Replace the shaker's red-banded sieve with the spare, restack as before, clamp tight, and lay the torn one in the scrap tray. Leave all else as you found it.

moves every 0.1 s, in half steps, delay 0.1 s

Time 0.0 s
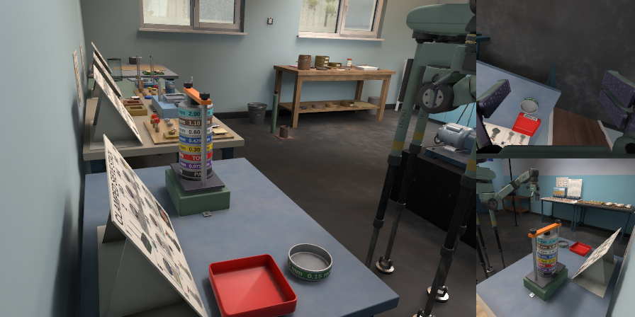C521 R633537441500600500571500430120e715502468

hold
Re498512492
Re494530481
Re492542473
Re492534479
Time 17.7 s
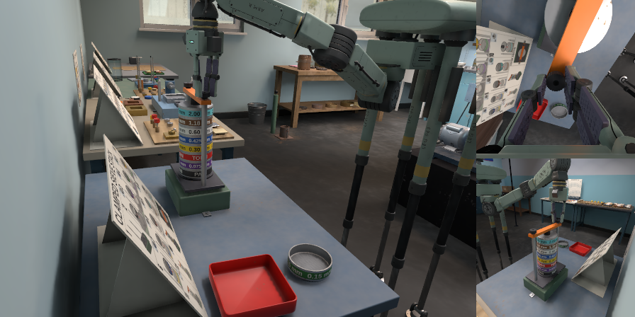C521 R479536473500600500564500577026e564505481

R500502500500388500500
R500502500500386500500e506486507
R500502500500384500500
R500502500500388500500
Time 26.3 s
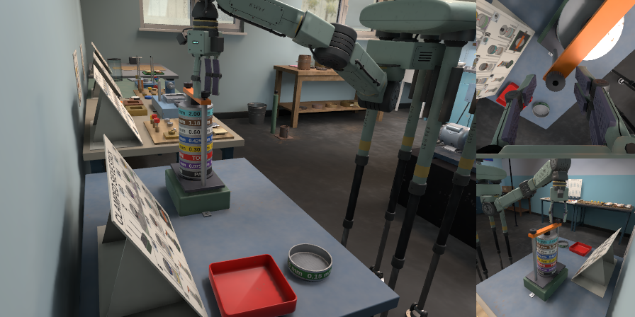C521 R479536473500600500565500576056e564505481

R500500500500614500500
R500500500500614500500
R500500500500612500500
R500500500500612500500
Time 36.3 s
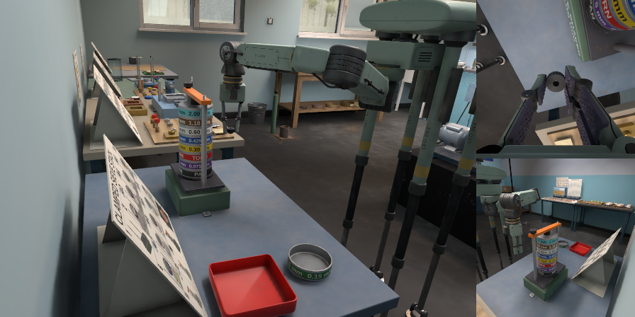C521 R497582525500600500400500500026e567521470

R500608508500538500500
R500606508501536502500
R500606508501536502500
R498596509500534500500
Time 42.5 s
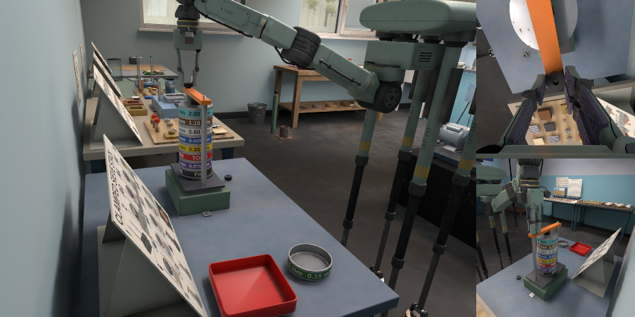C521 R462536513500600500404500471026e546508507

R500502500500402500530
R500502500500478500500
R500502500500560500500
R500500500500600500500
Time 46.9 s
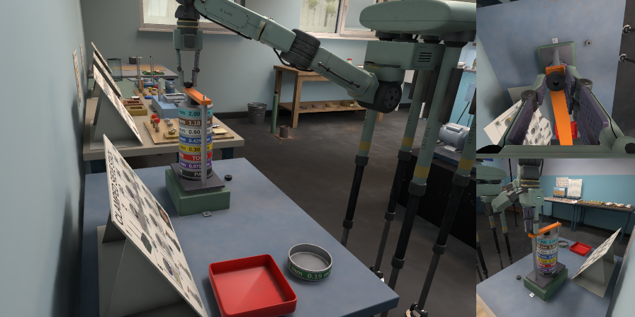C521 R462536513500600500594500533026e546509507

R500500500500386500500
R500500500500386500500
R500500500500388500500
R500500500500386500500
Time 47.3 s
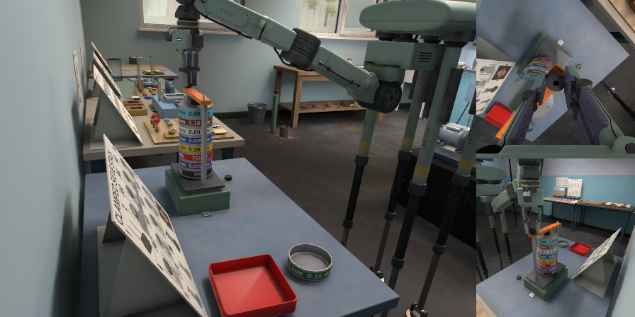C521 R462536513500600500529500596026e546508507

R500500500500384500500
R500500500500384500500
R500500500500386500500
R500500500500386500500
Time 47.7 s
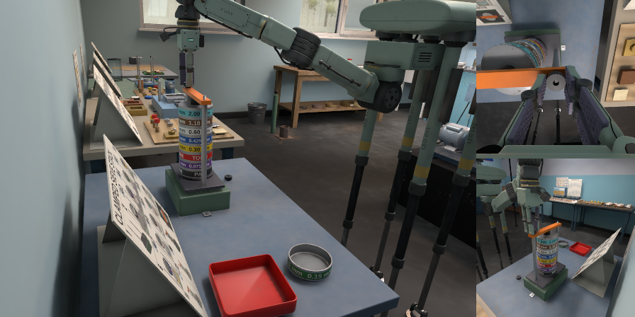C521 R462536513500600500448500585026e546508507

R500500500500386500500
R498500501500388500500
R498502501500386500500
R498502501500386500500
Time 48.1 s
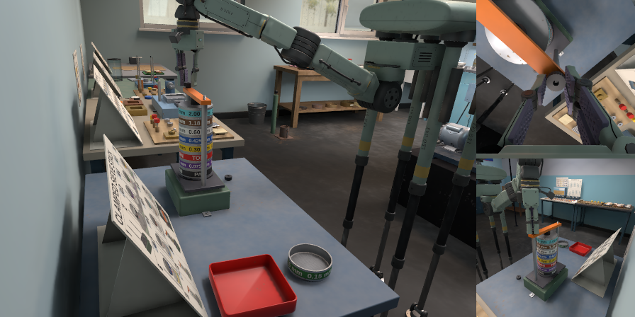C521 R462536513500600500402500518026e546508508

R498502501500388500500
R498502501500388500500
R498502501500386500500
R498502501500388500500e500506494
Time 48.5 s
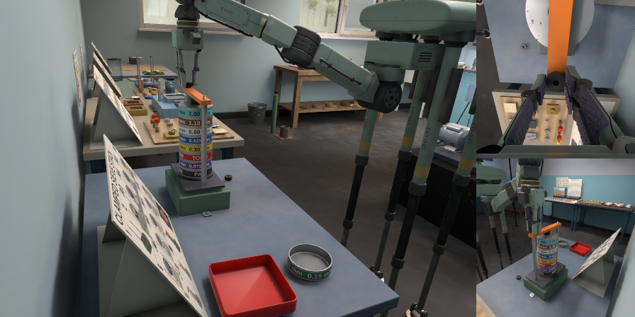C521 R462536513500600500415501447026e546507508

R498502499500404500530
R498502499500480500500
R500500500500562500500
R502500501500606500500
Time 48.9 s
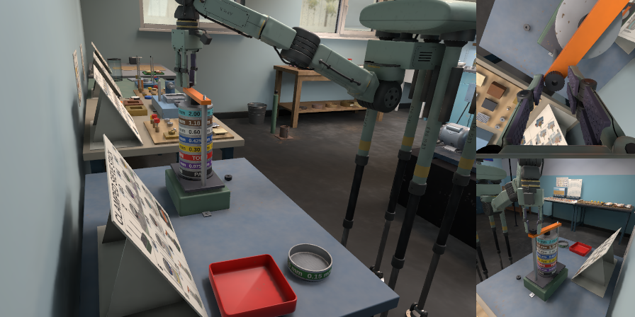C521 R462536513500600500433500426042e546508507

R500500500500614500500
R500500500500614500500
R500500500500612500500
R500500500500614500500
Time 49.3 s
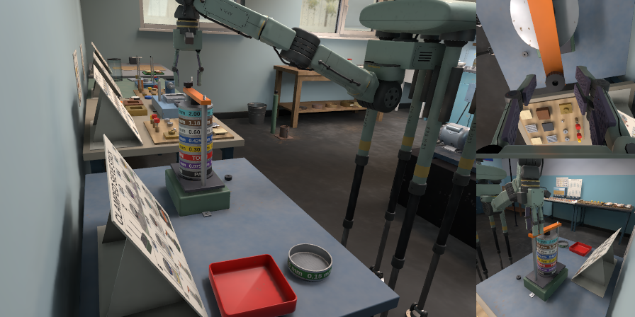C521 R462536513500600500400500491056e546508507

R500500500500612500500
R500500500500612500500
R500500500500614500500
R500500500500614500500
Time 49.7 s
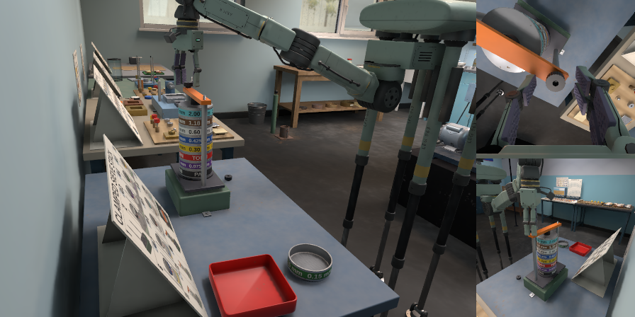C521 R462536513500600500425500567056e545509507

R500500500500614500500
R500500500500612500500
R500500500500612500500
R500500500500614500500
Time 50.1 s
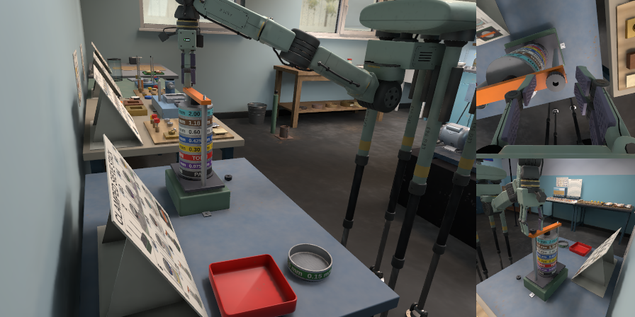C521 R462536513500600500501500600056e545509507

R500500500500612500500
R500500500500612500500
R500500500500612500468
R500500500500614500500
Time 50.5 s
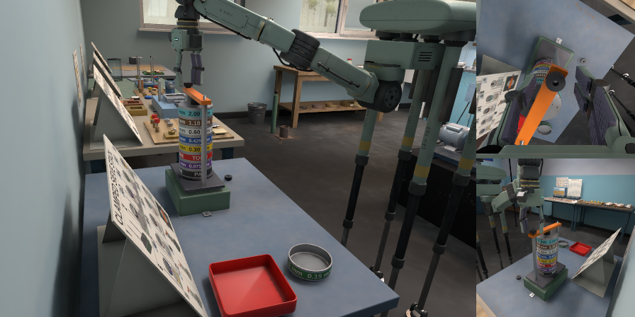C521 R462536513500600500581500558055e545509507

R500500500500604500500
R499500498500564500500
R499500498500526500500
R500500500
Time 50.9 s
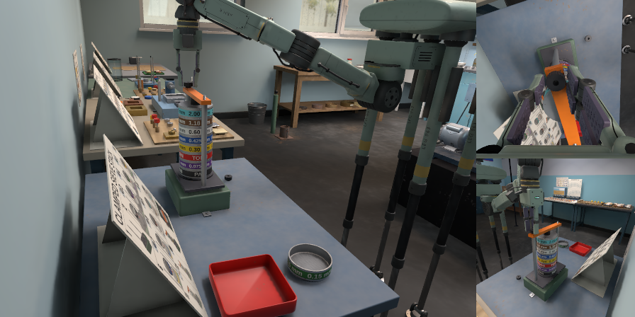C521 R462536513500600500599500512027e545509506

hold
R500500500500492500496
R500500500500454500500
R500500500500412500500
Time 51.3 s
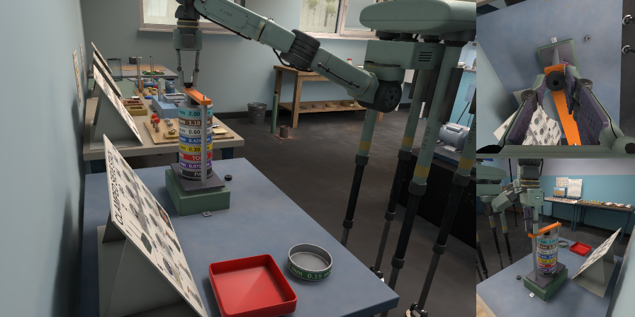C521 R462536513500600500597500525026e545509506

R498500501500390500500
R498500501500388500500
R498500501501384502500
R498500501501386502500
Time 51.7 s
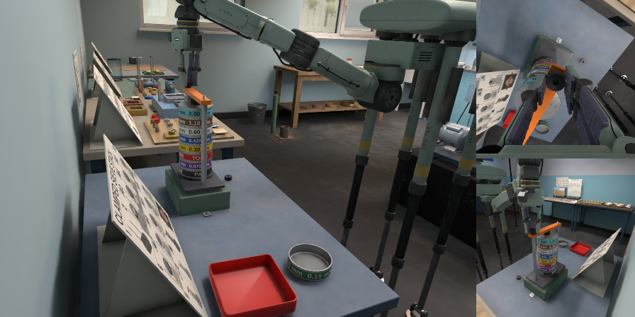C521 R462536513501600500557500582026e545509507

R498500501501386502500
R498500501500388500500
R498500501500388500500
R498500499500386500500
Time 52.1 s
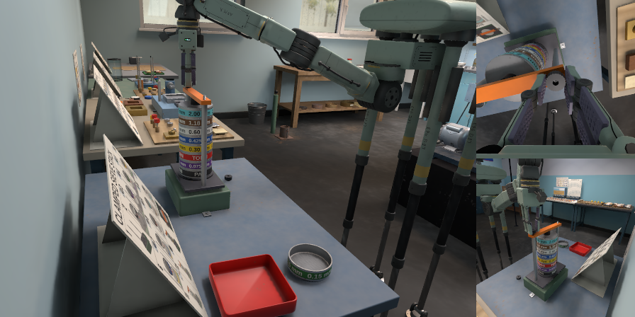C521 R462536513501600500476500597026e546509507

R498500499500388500500
R498500499498386501500
R498500499498388501500
R499500498498386501500
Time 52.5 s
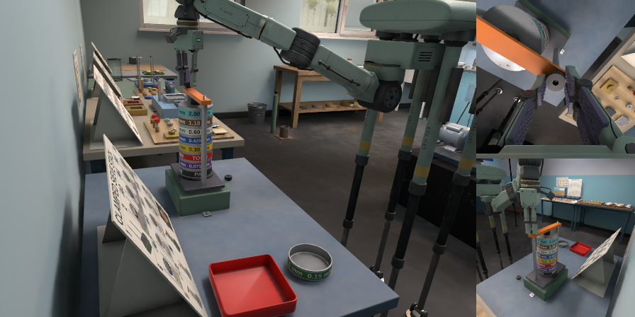C521 R462536513501600500412500548026e545508507

R499500498498388501500
R499502498500386500500
R499502498500386500500
R499502498500384500500
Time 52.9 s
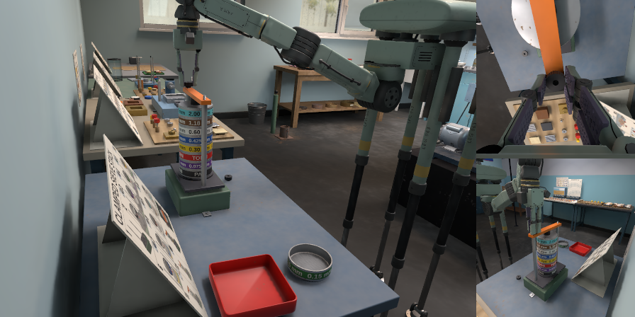C521 R462536513500600500406500467026e546508507

R499502498500388500500
R499502498500404500529
R499502498500480500500
R500500500500564500500
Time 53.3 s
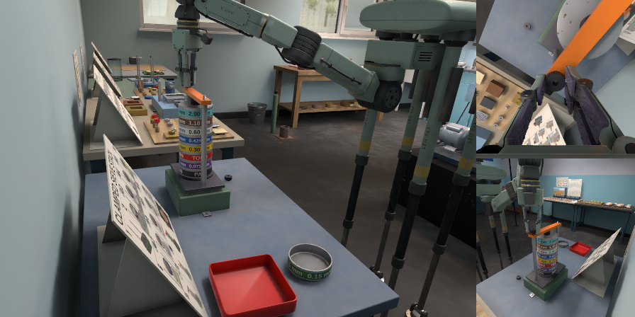C521 R462536513500600500451500413029e546507507

R501500502500606500500
R501500502498612501500
R500500500498614501500
R500500500500614500500
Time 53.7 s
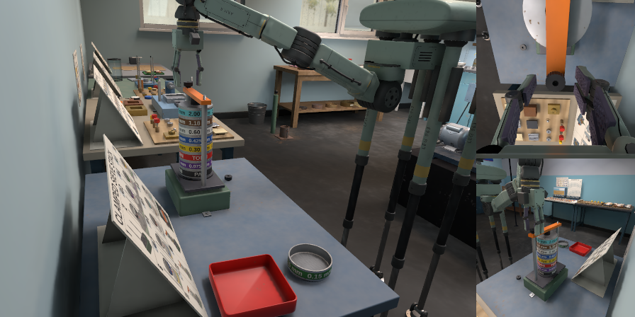C521 R462536513500600500402500481056e546508506

R500500500500612500500
R500500500500612500500
R500500500500612500500
R500500500500612500500
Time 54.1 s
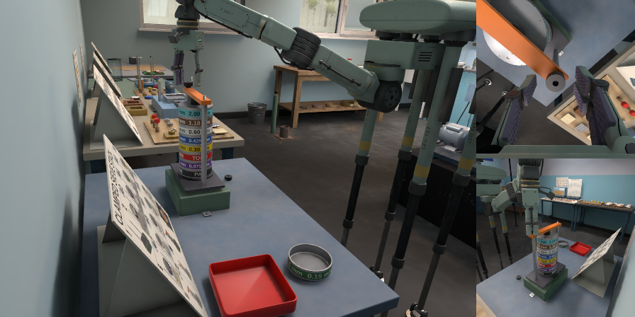C521 R462536513500600500414500551055e546508507

R500500500500612500500
R500500500500614500500
R500500500500612500500
R500500500500612500500
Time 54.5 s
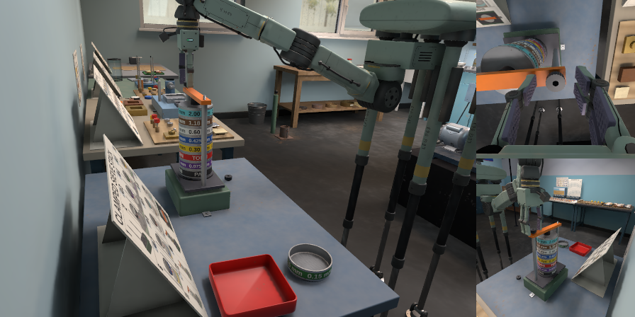C521 R462536513500600500479500598055e546508507

R500500500500614500500
R500500500500614500500
R500500500501612502500
R500500500501614502500
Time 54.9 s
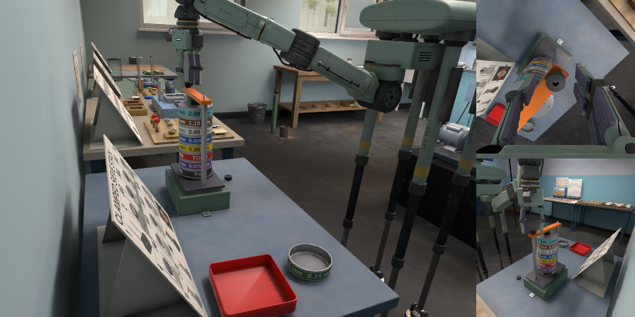C521 R462536513500600500559500581055e545509507

R499500498500614500500
R500500500500616500500
R500500500500612500500
R500500500498612501500
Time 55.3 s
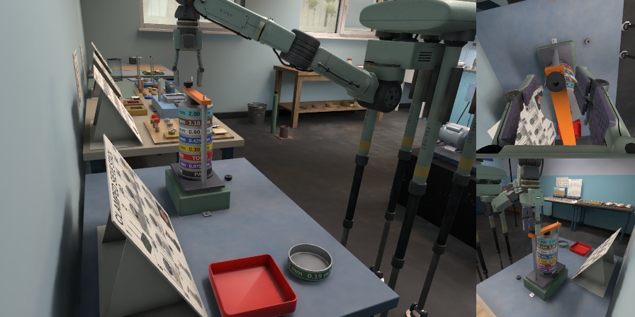C521 R462536513500600500600500499055e545509506

R500500500500612500500
R500500500500612500500
R500500500500612500500
R500500500500614500469
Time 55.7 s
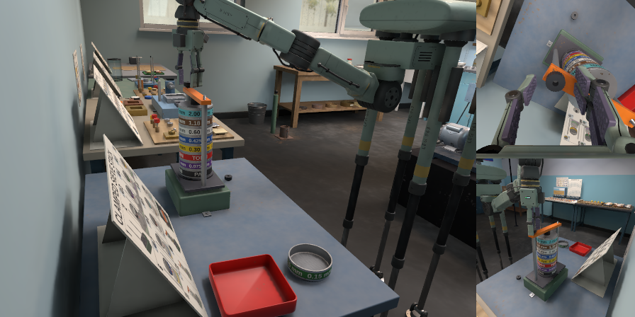C521 R462536513500600500567500426055e545510506

R500500500500614500500
R500500500500604500500
R500500500500568500500
R500500500500524500500
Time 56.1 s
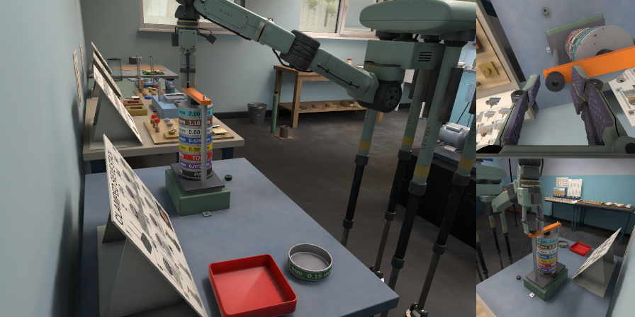C521 R462536513500600500506500400041e545510506

hold
hold
R500500500500498500496
hold
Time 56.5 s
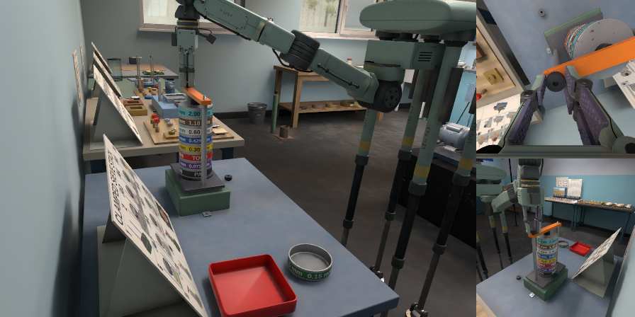C521 R462536513500600500501500400027e545510506

hold
R500500500500454500500
R500500500500408500500
R499500498500388500500
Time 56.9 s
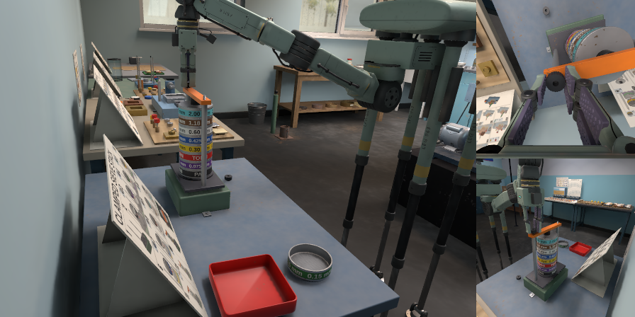C521 R462536513500600500524500403026e545510506

R499500498500388500500
R500500500500386500500
R500500500500386500500
R500500500500386500500
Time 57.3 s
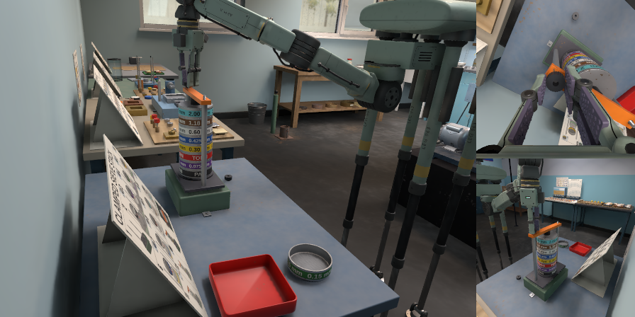C521 R462536513500600500588500453026e545509506

R500500500500388500500
R500502500500384500500
R500502500500386500500
R500502500500388500500
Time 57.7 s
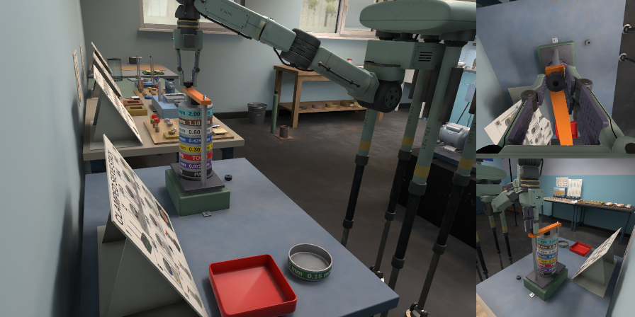C521 R462536513500600500590500543026e546509506

R500502500500386500500
R500502500500386500500
R500502500500388500500
R500502500500388500500
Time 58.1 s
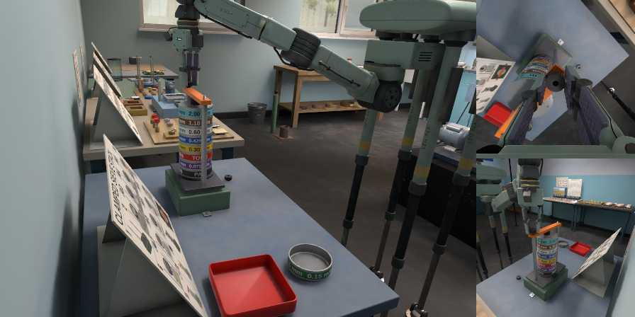C521 R462536513500600500538500592026e546508507

R500502500500384500500
R500502500500388500500
R500502500500388500500
R500502500500386500500
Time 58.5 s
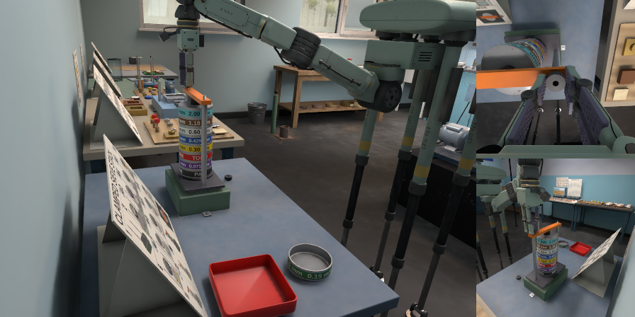C521 R462536513500600500447500585026e546508507

R500502500500388500500
R500502500500386500500
R500502500500386500500e499506498
R500502500500388500500
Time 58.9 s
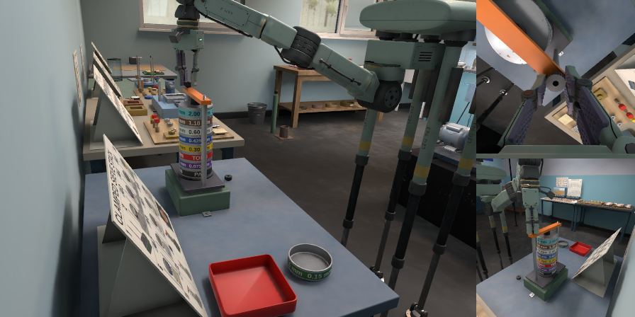C521 R462536513500600500404500528026e546507507

R500502500500388500500
R500502500500386500500
R500502500500388500500
R500502500500388500500
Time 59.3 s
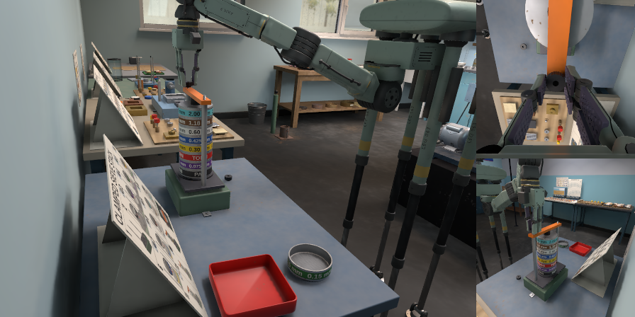C521 R462536513500600500415500447026e546508507

R500502500500402500529
R500502500500480500500
R500502500500562500500
R500500500500606500500
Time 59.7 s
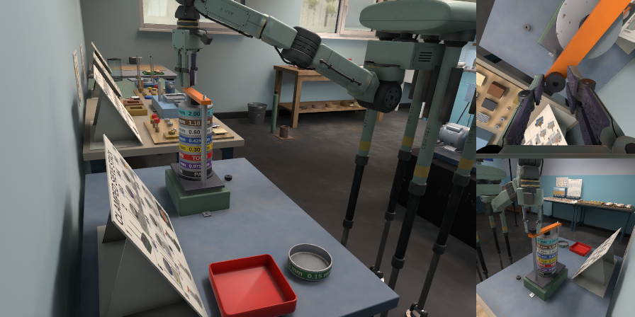C521 R462536513500600500440500420036e546508507

R500500500500612500500
R498500501500614500500
R498500501500612500500
R500500500500612500500
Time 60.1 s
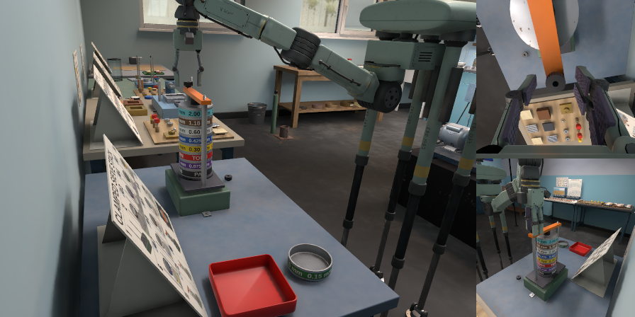C521 R462536513500600500400500491055e546508507

R500500500500612500500
R500500500500616500500
R500500500500612500500
R500500500500614500500
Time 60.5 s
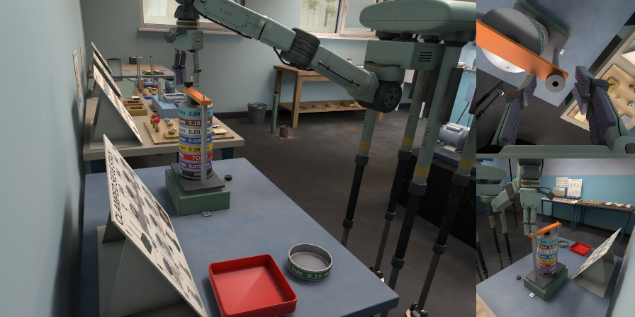C521 R462536513501600500433500574055e545509507

R500500500501614502500
R500500500501612502500
R500500500500614500500
R500500500500612500500
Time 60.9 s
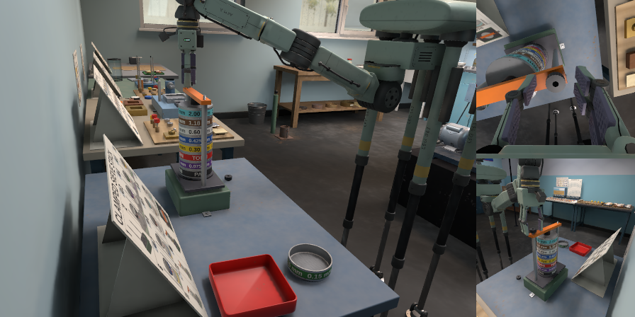C521 R462536513500600500500500600055e546509506

R500500500500614500500
R499500498498614501500
R500500500500612500469
R500500500500614500500
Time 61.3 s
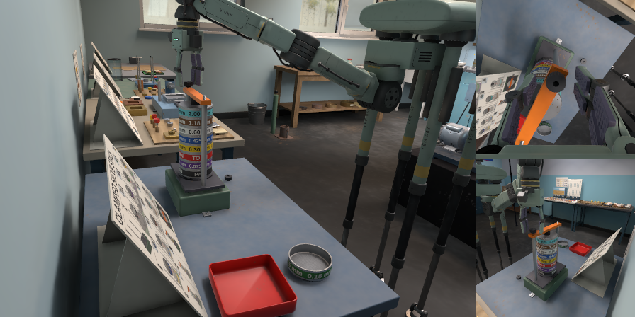C521 R462536513500600500581500559055e545509507

R500500500500606500500
R500500500500566500500
hold
hold
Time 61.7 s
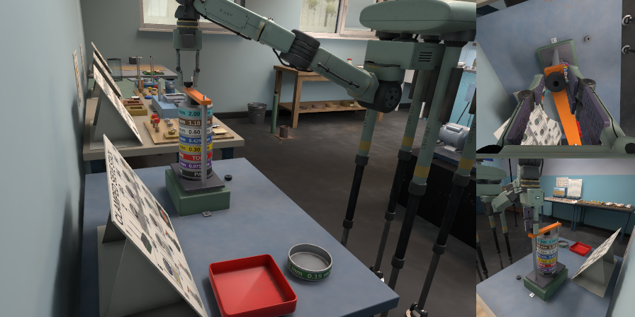C521 R462536513500600500599500512028e545509507

R500500500500500500497
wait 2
R500500500500452500500
R500500500500406500500
R500500500500390500500
